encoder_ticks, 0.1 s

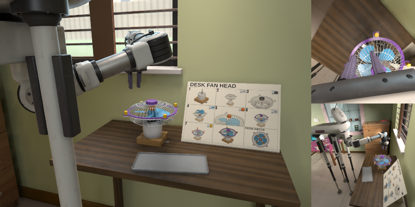R joints 58 107 -84 95 -71 88 166, 765 -59 1026, 6 8 -100, 79 -61 0, 34. Torso joints 621. Base. Camera -284 -505 1234, 92 30 -26, 30 -95 -2
2712,3270,1090,3133,1241,3053,3935,34,621,0,0,2048

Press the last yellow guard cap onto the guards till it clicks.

2718,3274,1098,3142,1250,3059,3932,34,621,0,0,2048
